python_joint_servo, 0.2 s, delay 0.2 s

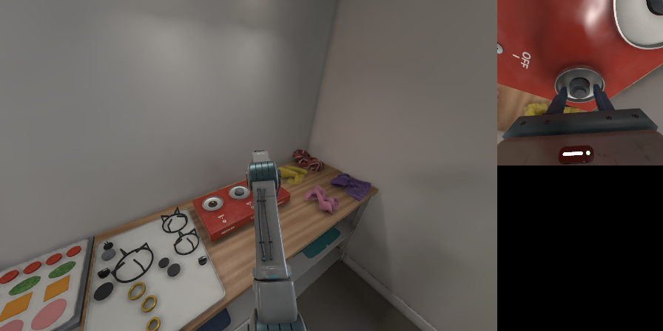R joints 27 56 -7 58 -1 47 19, 690 -400 91, 23 -26 -94, 75 66 0, 50. Torso joints 535. Base. Camera 1 104 711, 74 -44 -51, -51 -86 0
arm.servo_j([0.476, 0.982, -0.123, 1.005, -0.011, 0.821, 0.326])
arm.gripper.move(0.050)
torso.move(0.535)
base.move(0.000, 0.000, 0.000)

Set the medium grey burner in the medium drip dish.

arm.servo_j([0.436, 0.903, -0.128, 1.066, -0.018, 0.846, 0.341])
